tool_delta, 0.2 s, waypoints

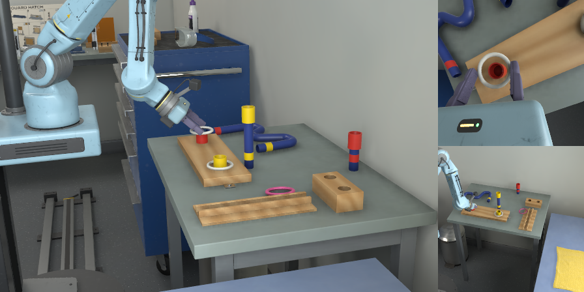R -64 398 1391, 74 67 -3, -4 0 -100, 61. Base. Camera 461, -1 30 95, 100 3 0

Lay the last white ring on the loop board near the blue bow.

R487500511499500499497 B500500500
